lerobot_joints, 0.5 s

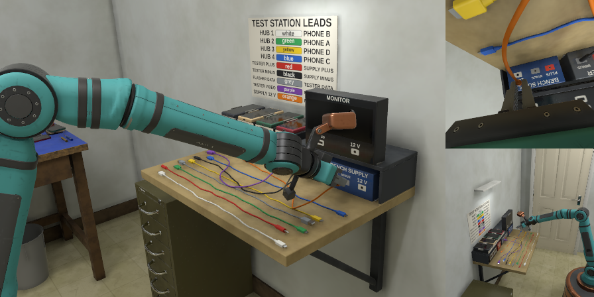R joints 20 16 100 54 14 -61, 923 -273 74, 83 -10 -55, 12 99 0, 10. Camera 67 -878 535, 59 74 -33, 77 -64 -7
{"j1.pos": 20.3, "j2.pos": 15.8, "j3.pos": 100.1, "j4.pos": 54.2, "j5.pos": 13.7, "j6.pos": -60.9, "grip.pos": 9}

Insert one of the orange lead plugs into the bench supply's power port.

{"j1.pos": 20.4, "j2.pos": 16.4, "j3.pos": 99.3, "j4.pos": 59.4, "j5.pos": 16.3, "j6.pos": -67.7, "grip.pos": 0}
